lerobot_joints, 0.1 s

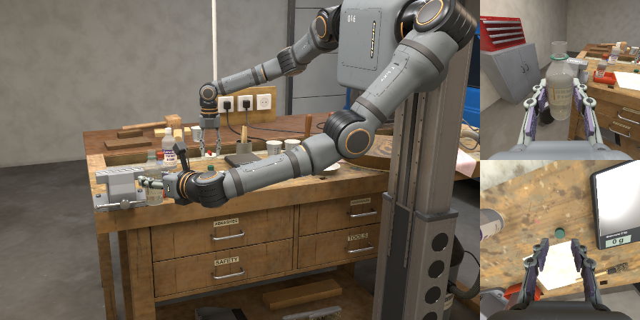R joints -9 65 66 71 -71 -95, 349 -630 76, 0 1 -100, -95 31 0, 42. L joints 33 -9 42 81 -57 79, 658 -81 184, 42 -90 -14, -91 -42 0, 42. Torso joints 929. Camera 823 1019 571, -32 -90 -30, -94 34 0
{"right_j1.pos": -9.4, "right_j2.pos": 64.6, "right_j3.pos": 65.8, "right_j4.pos": 70.9, "right_j5.pos": -71.0, "right_j6.pos": -95.3, "right_grip.pos": 40, "left_j1.pos": 33.4, "left_j2.pos": -9.4, "left_j3.pos": 42.4, "left_j4.pos": 81.5, "left_j5.pos": -57.1, "left_j6.pos": 78.8, "left_grip.pos": 40, "t1.pos": 928.6}

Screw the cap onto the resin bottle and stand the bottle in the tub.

{"right_j1.pos": -8.0, "right_j2.pos": 63.0, "right_j3.pos": 64.1, "right_j4.pos": 68.9, "right_j5.pos": -71.1, "right_j6.pos": -96.5, "right_grip.pos": 40, "left_j1.pos": 33.4, "left_j2.pos": -9.3, "left_j3.pos": 42.5, "left_j4.pos": 81.5, "left_j5.pos": -57.2, "left_j6.pos": 78.8, "left_grip.pos": 32, "t1.pos": 928.6}
